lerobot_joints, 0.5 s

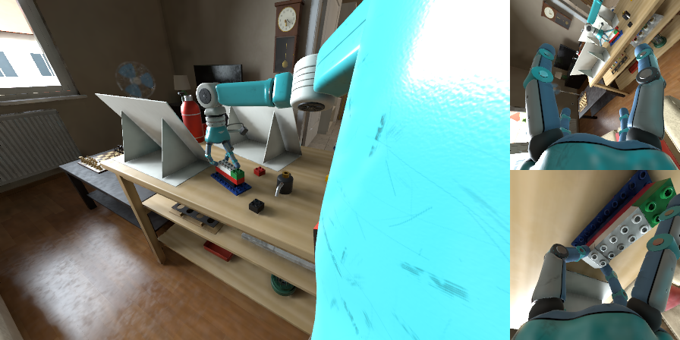R joints 39 53 -33 65 65 -89 -65, 494 -479 65, -5 3 -100, 30 96 1, 25, tips 0 -18 122, 98 0 106, 0 20 122, -97 0 107. L joints 26 48 17 101 -60 92 -150, 420 311 407, 13 -96 -26, -96 -7 -26, 126, tips 0 73 123, 73 0 123, 0 -73 123, -73 0 123. Torso joints 482. Base. Head -60 30. Camera 121 -77 340, 44 -75 -50, -86 -51 0
{"right_j1.pos": 39.2, "right_j2.pos": 52.9, "right_j3.pos": -32.9, "right_j4.pos": 64.5, "right_j5.pos": 65.2, "right_j6.pos": -88.8, "right_j7.pos": -65.1, "right_grip.pos": 20, "right_thumb_x.pos": 0.0, "right_thumb_y.pos": -18.4, "right_thumb_z.pos": 121.7, "right_index_x.pos": 98.4, "right_index_y.pos": 0.0, "right_index_z.pos": 106.4, "right_middle_x.pos": 0.0, "right_middle_y.pos": 19.8, "right_middle_z.pos": 121.7, "right_ring_x.pos": -97.5, "right_ring_y.pos": 0.0, "right_ring_z.pos": 106.9, "left_j1.pos": 26.2, "left_j2.pos": 48.2, "left_j3.pos": 17.4, "left_j4.pos": 100.6, "left_j5.pos": -59.8, "left_j6.pos": 91.8, "left_j7.pos": -150.0, "left_grip.pos": 100, "left_thumb_x.pos": 0.0, "left_thumb_y.pos": 72.7, "left_thumb_z.pos": 123.1, "left_index_x.pos": 72.8, "left_index_y.pos": 0.0, "left_index_z.pos": 123.1, "left_middle_x.pos": 0.0, "left_middle_y.pos": -72.8, "left_middle_z.pos": 123.1, "left_ring_x.pos": -72.8, "left_ring_y.pos": 0.0, "left_ring_z.pos": 123.1, "t1.pos": 481.6, "forward.pos": 0.0, "left.pos": 0.0, "turn_left.pos": 0.0, "pan.pos": -59.7, "tilt.pos": 30.2}

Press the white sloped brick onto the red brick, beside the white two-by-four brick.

{"right_j1.pos": 39.0, "right_j2.pos": 52.0, "right_j3.pos": -33.3, "right_j4.pos": 62.9, "right_j5.pos": 64.8, "right_j6.pos": -87.7, "right_j7.pos": -65.8, "right_grip.pos": 8, "right_thumb_x.pos": 0.0, "right_thumb_y.pos": 4.4, "right_thumb_z.pos": 107.2, "right_index_x.pos": 100.8, "right_index_y.pos": 0.0, "right_index_z.pos": 103.9, "right_middle_x.pos": 0.0, "right_middle_y.pos": -14.0, "right_middle_z.pos": 98.3, "right_ring_x.pos": -97.4, "right_ring_y.pos": 0.0, "right_ring_z.pos": 106.7, "left_j1.pos": 26.5, "left_j2.pos": 48.2, "left_j3.pos": 17.1, "left_j4.pos": 100.4, "left_j5.pos": -59.9, "left_j6.pos": 91.8, "left_j7.pos": -149.9, "left_grip.pos": 100, "left_thumb_x.pos": 0.0, "left_thumb_y.pos": 72.7, "left_thumb_z.pos": 123.1, "left_index_x.pos": 72.8, "left_index_y.pos": 0.0, "left_index_z.pos": 123.1, "left_middle_x.pos": 0.0, "left_middle_y.pos": -72.8, "left_middle_z.pos": 123.1, "left_ring_x.pos": -72.8, "left_ring_y.pos": 0.0, "left_ring_z.pos": 123.1, "t1.pos": 481.1, "forward.pos": 0.0, "left.pos": 0.0, "turn_left.pos": 0.0, "pan.pos": -59.6, "tilt.pos": 30.2}
